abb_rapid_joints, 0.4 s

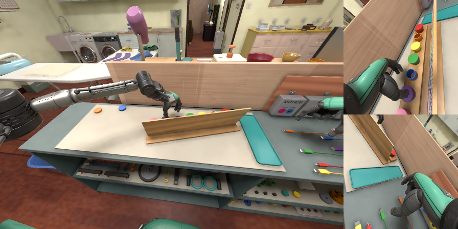R joints 89 80 -76 85 113 -65 -45, 531 -423 139, 0 1 -100, 72 70 1, 52, tips 15 1 124, 15 93 126, 6 44 74, -10 40 66, -22 40 59. L joints 93 50 -89 105 68 -54 29, 562 110 93, 1 1 -100, -85 53 -1, 55, tips 15 -12 124, 24 -82 125, 7 -82 125, -10 -40 66, -22 -40 59. Torso joints 210. Base. Head 12 34. Camera 159 18 464, 71 17 -68, 20 -98 -3
T_ROB_R: MoveAbsJ [88.6,79.9,-76.2,84.6,113.3,-64.9,-45.0], vmax, fine, tool0;
T_ROB_R: g_MoveTo 51.9;
T_ROB_R: Set_thumb [14.8,1.1,124.4];
T_ROB_R: Set_index [15.1,92.6,125.6];
T_ROB_R: Set_middle [6.5,43.5,73.9];
T_ROB_R: Set_ring [-9.6,40.4,65.7];
T_ROB_R: Set_little [-21.5,39.5,59.3];
T_ROB_L: MoveAbsJ [93.4,50.3,-88.9,105.0,67.6,-54.0,28.7], vmax, fine, tool0;
T_ROB_L: g_MoveTo 54.7;
T_ROB_L: Set_thumb [14.5,-12.3,124.2];
T_ROB_L: Set_index [24.1,-81.9,125.1];
T_ROB_L: Set_middle [6.6,-82.0,125.1];
T_ROB_L: Set_ring [-9.8,-40.5,66.1];
T_ROB_L: Set_little [-21.5,-39.6,59.1];
Set_torso [210.4];
Set_base [0.0,0.0,0.0];
Set_head [11.6,33.5];

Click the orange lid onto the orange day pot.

T_ROB_R: MoveAbsJ [88.6,79.9,-76.2,84.6,113.3,-64.9,-44.9], vmax, fine, tool0;
T_ROB_R: g_MoveTo 51.7;
T_ROB_R: Set_thumb [14.8,1.4,124.4];
T_ROB_R: Set_middle [6.5,43.5,74.0];
T_ROB_R: Set_ring [-9.6,40.5,65.6];
T_ROB_R: Set_little [-21.4,39.6,59.2];
T_ROB_L: MoveAbsJ [91.8,63.0,-87.7,104.5,71.5,-51.6,21.7], vmax, fine, tool0;
T_ROB_L: g_MoveTo 54.4;
T_ROB_L: Set_thumb [14.6,-12.1,124.2];
T_ROB_L: Set_index [24.1,-81.1,125.3];
T_ROB_L: Set_middle [6.5,-81.3,125.4];
T_ROB_L: Set_ring [-9.9,-40.7,66.0];
T_ROB_L: Set_little [-21.3,-39.5,58.5];
Set_base [0.1,0.0,0.0];
